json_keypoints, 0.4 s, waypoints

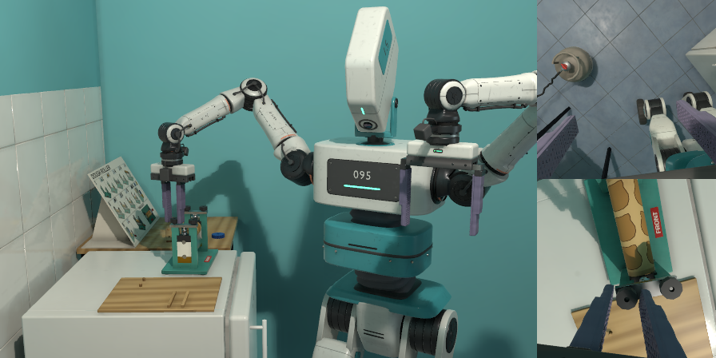R 230 -574 171, 0 0 -100, -14 99 0, 34. L 353 263 299, 0 0 -100, 0 -100 0, 128. Base. Camera 1494 613 607, -82 -55 -18, -55 83 -1
{"right": {"points": [229.8, -573.7, 291.1, 233.6, -600.2, 171.1, 226.0, -547.0, 171.2]}, "left": {"points": [353.1, 263.2, 418.5, 353.2, 189.2, 298.6, 353.4, 337.2, 298.5]}, "base": [0.0, 0.0, 0.000]}

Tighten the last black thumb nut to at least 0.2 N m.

{"right": {"points": [229.7, -574.0, 291.9, 241.5, -598.0, 171.9, 217.9, -549.7, 171.9]}, "left": {"points": [352.8, 262.9, 418.6, 352.8, 188.9, 298.6, 353.0, 336.9, 298.6]}, "base": [-0.1, 0.1, -0.001]}
